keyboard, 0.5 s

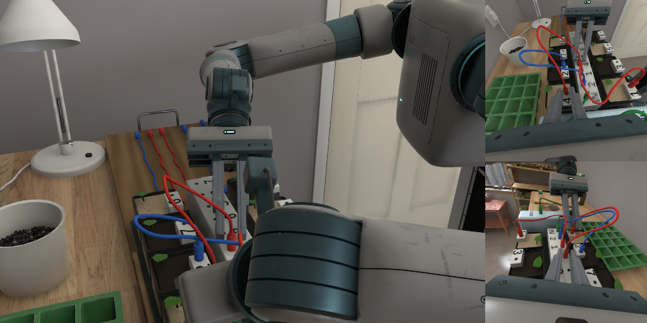R -18 386 540, 2 50 -87, -100 0 -3, 19. L -27 384 411, -26 70 66, 93 0 36, 19. Base. Camera 520, 0 46 89, 100 1 0

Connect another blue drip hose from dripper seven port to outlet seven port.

R> a23 r40 w78 i6 e1 j1 L> d5 r62 s11 k4 l2
